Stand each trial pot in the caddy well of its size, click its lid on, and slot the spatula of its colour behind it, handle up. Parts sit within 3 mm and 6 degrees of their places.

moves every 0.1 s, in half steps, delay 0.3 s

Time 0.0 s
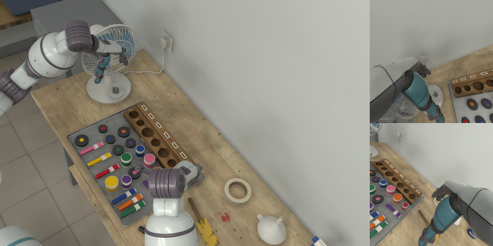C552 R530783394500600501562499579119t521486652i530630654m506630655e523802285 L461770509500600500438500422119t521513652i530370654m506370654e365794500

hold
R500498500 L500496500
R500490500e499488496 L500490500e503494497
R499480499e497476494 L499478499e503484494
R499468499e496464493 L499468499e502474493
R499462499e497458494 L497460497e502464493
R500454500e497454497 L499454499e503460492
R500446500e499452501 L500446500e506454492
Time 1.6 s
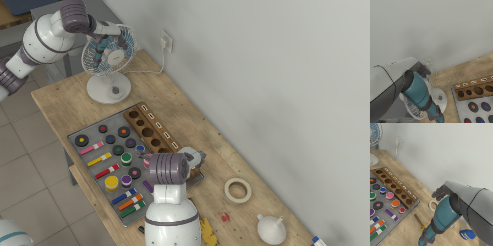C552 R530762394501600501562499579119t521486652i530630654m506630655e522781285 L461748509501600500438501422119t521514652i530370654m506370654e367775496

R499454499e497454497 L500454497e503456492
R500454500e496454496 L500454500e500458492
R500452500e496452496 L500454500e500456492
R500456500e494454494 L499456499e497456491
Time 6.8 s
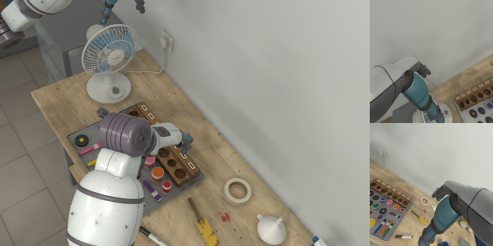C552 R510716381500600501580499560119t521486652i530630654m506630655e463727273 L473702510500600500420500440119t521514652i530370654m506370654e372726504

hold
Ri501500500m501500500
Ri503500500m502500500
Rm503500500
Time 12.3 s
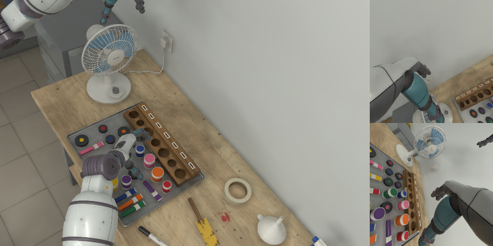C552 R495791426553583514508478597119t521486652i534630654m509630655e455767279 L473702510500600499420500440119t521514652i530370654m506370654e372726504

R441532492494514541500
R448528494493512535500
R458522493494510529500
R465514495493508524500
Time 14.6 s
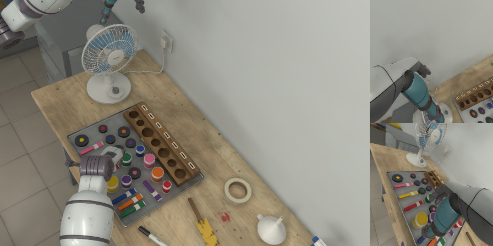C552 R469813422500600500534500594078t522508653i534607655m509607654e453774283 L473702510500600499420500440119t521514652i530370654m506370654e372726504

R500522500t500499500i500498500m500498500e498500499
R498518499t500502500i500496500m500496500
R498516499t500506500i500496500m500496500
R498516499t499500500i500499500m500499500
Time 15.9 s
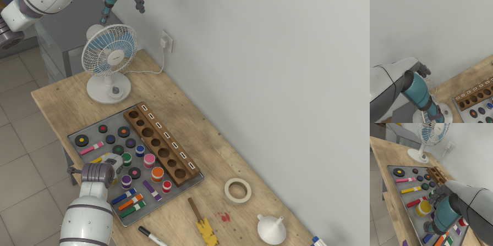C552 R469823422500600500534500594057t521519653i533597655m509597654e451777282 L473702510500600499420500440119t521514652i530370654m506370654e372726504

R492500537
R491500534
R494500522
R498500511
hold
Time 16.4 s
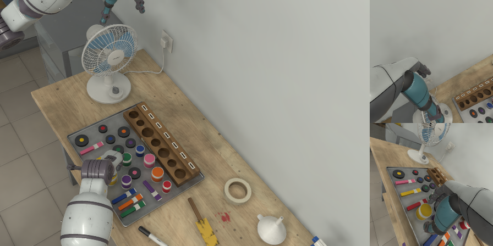C552 R468823425500600500534500594057t521519653i533597655m509597654e451780287 L473702510500600500420500440119t521514652i530370654m506370654e372726504

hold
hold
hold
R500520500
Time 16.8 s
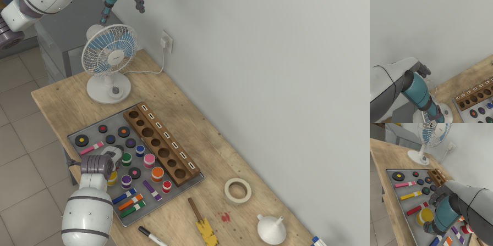C552 R467823429500600500534500594057t521519653i533597655m509597654e452781290 L473702510500600499420500440119t521514652i530370654m506370654e372726504

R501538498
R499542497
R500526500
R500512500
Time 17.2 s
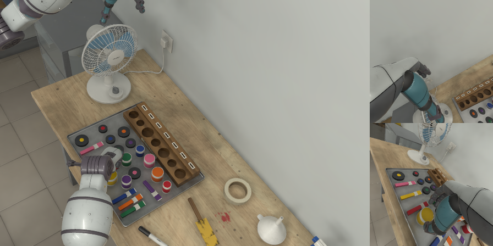C552 R467826429500600500534500594057t521519653i533597655m509597654e451781290 L473702510500600499420500440119t521514652i530370654m506370654e372726504

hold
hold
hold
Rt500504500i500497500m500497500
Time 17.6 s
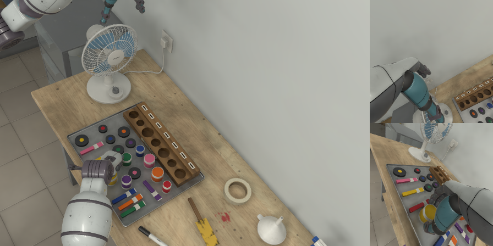C552 R467831429500600500534500594057t521519653i533597655m509597654e450784290 L473702510500600500420500440119t521514652i530370654m506370654e372726504

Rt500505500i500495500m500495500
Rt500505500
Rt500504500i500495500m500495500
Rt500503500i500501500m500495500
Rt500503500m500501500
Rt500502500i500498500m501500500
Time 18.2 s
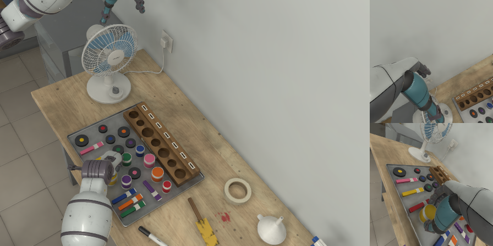C552 R467830429500600500534500594049t522523653i533593655m509593654e450784289 L473702510500600499420500440119t521514652i530370654m506370654e372726504

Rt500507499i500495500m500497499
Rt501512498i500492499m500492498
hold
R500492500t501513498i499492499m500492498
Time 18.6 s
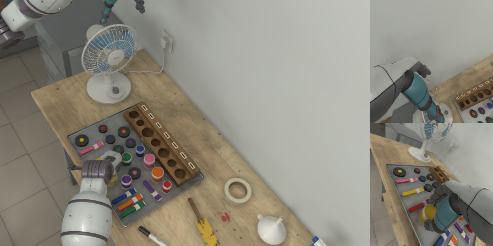C552 R467830429500600500534500594047t522525653i533593655m509593655e450784289 L473702510500600499420500440119t521514652i530370654m506370654e372726504

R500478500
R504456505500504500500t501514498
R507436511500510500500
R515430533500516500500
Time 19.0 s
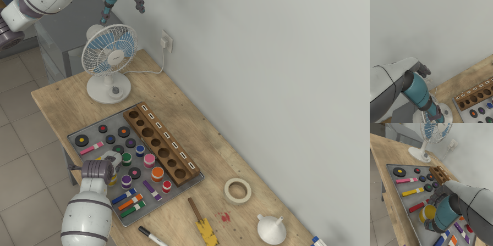C552 R467830429500600500534500594044t522526653i534591655m509590654e450784289 L473702510500600499420500440119t521514652i530370654m506370654e372726504

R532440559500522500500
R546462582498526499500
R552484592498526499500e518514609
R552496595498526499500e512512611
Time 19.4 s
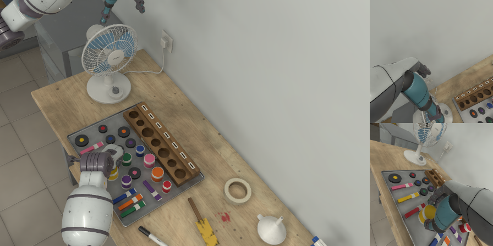C552 R469819431500600501540500592044t522526653i534590655m509590654e452782293 L473702510500600500420500440119t521514652i530370654m506370654e372726504

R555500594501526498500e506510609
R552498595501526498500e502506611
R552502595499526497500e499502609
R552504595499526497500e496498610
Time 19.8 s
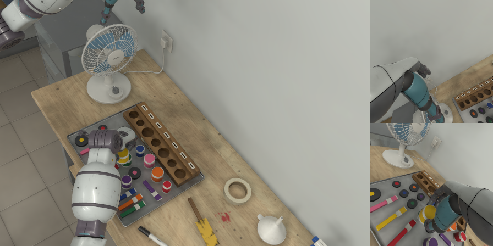C552 R477814446499600500554501584043t522526653i534590655m509590654e456784314 L473702510500600499420500440119t521514652i530370654m506370654e372726504

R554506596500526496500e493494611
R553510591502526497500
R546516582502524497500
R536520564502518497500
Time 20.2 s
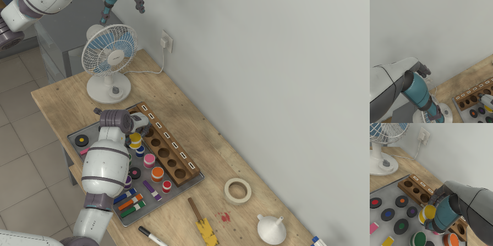C552 R489814467498600499570502572043t522526653i534591655m509590654e456785336 L473702510500600500420500440119t521514652i530370654m506370654e372726504

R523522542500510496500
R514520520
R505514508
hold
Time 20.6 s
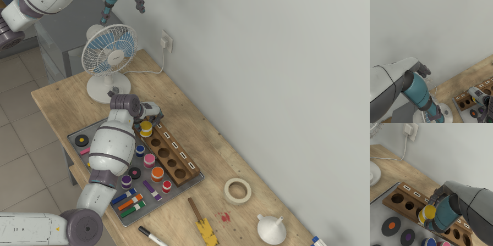C552 R498817482498600500579502561043t522526653i534591655m509590654e454783356 L473702510500600499420500440119t521514652i530370654m506370654e372726504

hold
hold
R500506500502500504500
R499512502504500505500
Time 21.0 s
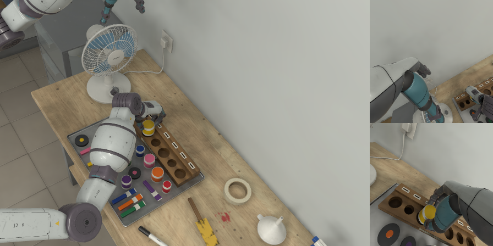C552 R500820487500600500581500558043t522526653i534590655m509590654e453783359 L473702510500600500420500440119t521514652i530370654m506370654e372726504

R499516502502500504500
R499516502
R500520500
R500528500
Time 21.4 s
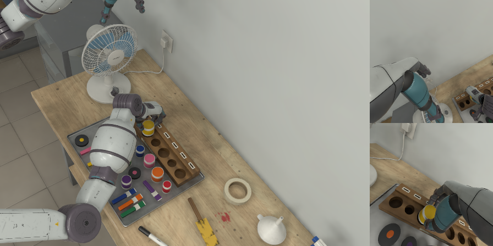C552 R500821487498600501581501558043t522526653i534590655m509590654e452784359 L473702510500600499420500440119t521514652i530370654m506370654e372726504

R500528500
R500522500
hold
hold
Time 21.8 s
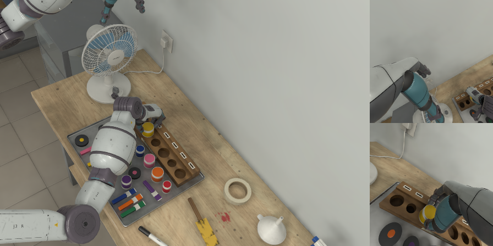C552 R500826487497600501581501559043t522526653i534590655m509590654e451785359 L473702510500600499420500440119t521514652i530370654m506370654e372726504

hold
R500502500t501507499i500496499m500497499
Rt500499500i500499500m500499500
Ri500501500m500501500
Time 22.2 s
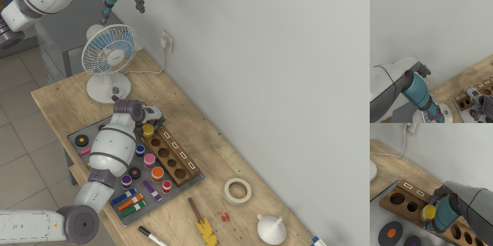C552 R500828487498600501581501558043t522526653i534591655m509590654e451786359 L473702510500600499420500440119t521514652i530370654m506370654e372726504

hold
Rt500499500i500501500m500501500
Ri500501500m500501500
Rt500496500i500504500m500504500
Rt500497500i500504500m500504500
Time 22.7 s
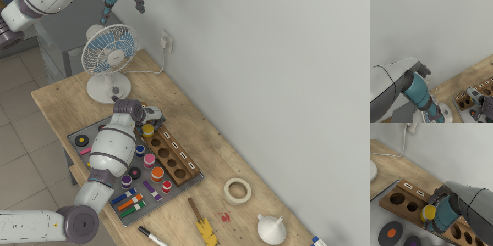C552 R500829487498600501581501558047t522524653i534592655m509591654e450787359 L473702510500600499420500440119t521514652i530370654m506370654e372726504

Ri499504500
Ri499503500m500499500
R500490500
R500474500i500501500e510486499
R502460489i501499500
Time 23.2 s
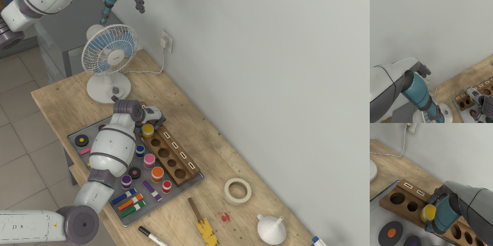C552 R500829487498600501581501558054t521521653i534596655m509596654e450787359 L473702510500600499420500440119t521514652i530370654m506370654e372726504

R505460473i501498500
R506470448i500497500m500501500
R508478425t500501500
R511488408498500499500
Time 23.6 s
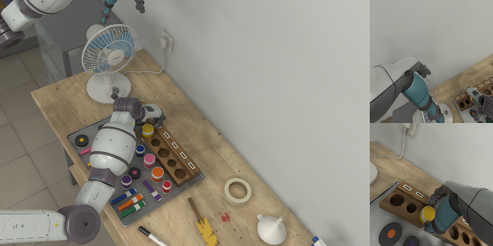C552 R500824487498600502581501559054t521521653i533597655m509594654e452785358 L473702510500600499420500440119t521514652i530370654m506370654e372726504

R513496402
R511502406498500499500e510500410
R508508409e509498412
R508514425
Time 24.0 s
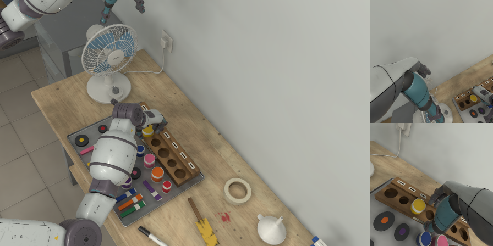C552 R502820473499600501581500558053t521521653i533594655m509595654e455786345 L473702510500600499420500440119t521514652i530370654m506370654e372726504

R505522445497500501500
R504518470
R503510488
hold
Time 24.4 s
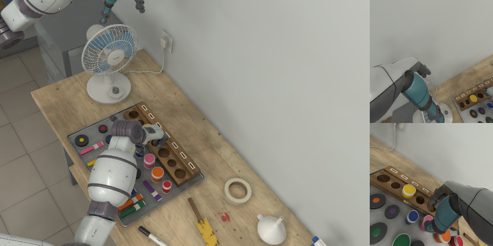C552 R504821455500600501581500558052t521522653i533594655m509595654e456786327 L473702510500600499420500440119t521514652i530370654m506370654e372726504

R500502500
hold
hold
hold
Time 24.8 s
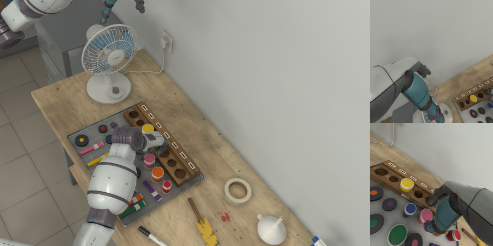C552 R504823451500600500581500558052t521522653i533594655m509595654e455787324 L473702510500600499420500440119t521514652i530370654m506370654e372726504

R500520500
R497538501
R497542501
R500526500
R501512498
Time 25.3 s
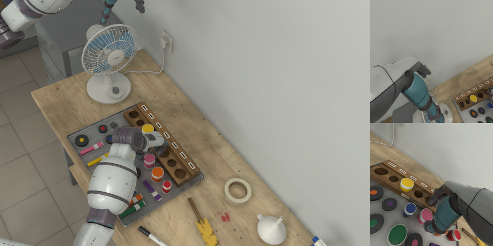C552 R504824451500600500581500558052t521522653i533594655m509595654e455787324 L473702510500600500420500440119t521514652i530370654m506370654e372726504

hold
hold
hold
hold
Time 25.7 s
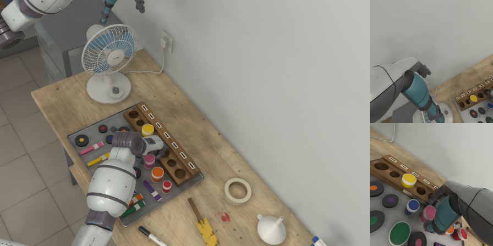C552 R504831451499600500581501558052t521522653i533594655m509595654e453789323 L473702510500600500420500440119t521514652i530370654m506370654e372726504

Rt500504500i500496500m500497500
Rt500505500i500494500m500495500
Rt500505500i500494500
Rt500505500i500494500m500495500
Rt500504500i500499500m500495500
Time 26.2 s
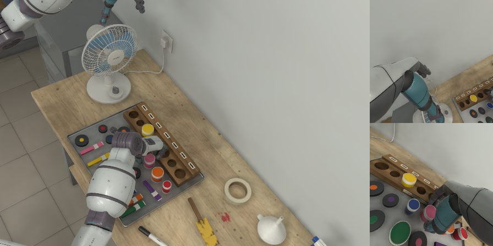C552 R504831451500600500581500558052t521522653i533594655m509595654e453789323 L473702510500600499420500440119t521514652i530370654m506370654e372726504

Rt500500499m500495500
Rt500501499i500497499m500499500
Rt500507499i500494499m500498499
Rt501513498i500493498m500497498
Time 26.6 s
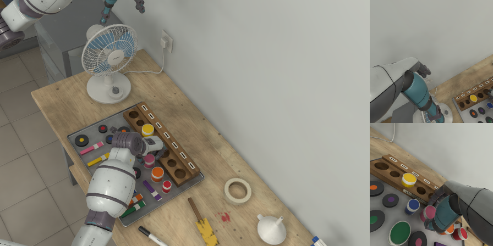C552 R504831451500600500581500558041t522527654i534588655m509588654e453789323 L473702510500600499420500440119t521514652i530370654m506370654e372726504

Rt501516497i499492498m500495498
R502490501
R502476501m500494499
R502452501i499492499
